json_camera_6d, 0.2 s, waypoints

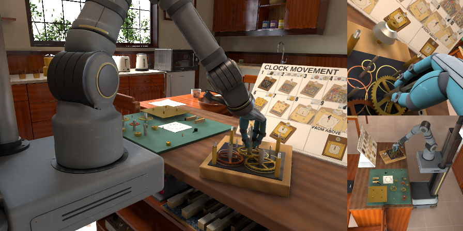R 205 73 678, 1 95 31, 91 -13 39, 5, tips 13 29 104, 20 48 105, 6 46 105. Base. Camera 323, 1 -97 -26
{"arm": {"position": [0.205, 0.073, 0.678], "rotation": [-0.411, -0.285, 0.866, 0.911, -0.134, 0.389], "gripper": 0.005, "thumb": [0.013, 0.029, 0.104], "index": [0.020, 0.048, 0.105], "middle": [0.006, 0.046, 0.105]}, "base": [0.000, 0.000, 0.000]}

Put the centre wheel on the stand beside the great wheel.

{"arm": {"position": [0.205, 0.079, 0.680], "rotation": [-0.403, -0.285, 0.869, 0.915, -0.132, 0.381], "gripper": 0.000, "thumb": [0.014, 0.038, 0.102], "index": [0.019, 0.043, 0.104], "middle": [0.005, 0.043, 0.103]}, "base": [0.000, 0.000, 0.000]}
